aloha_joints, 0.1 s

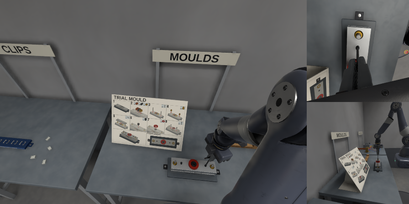R joints 3 26 116 2 39 -124, 375 -10 155, -1 3 -100, -88 -48 0, 4. Torso joints 586. Base. Camera 21 173 796, 70 17 -69, 24 -97 0
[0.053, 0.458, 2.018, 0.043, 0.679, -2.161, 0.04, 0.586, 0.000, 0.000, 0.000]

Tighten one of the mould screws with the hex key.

[0.052, 0.469, 2.024, 0.043, 0.661, -2.353, 0.00, 0.586, 0.000, 0.000, 0.000]
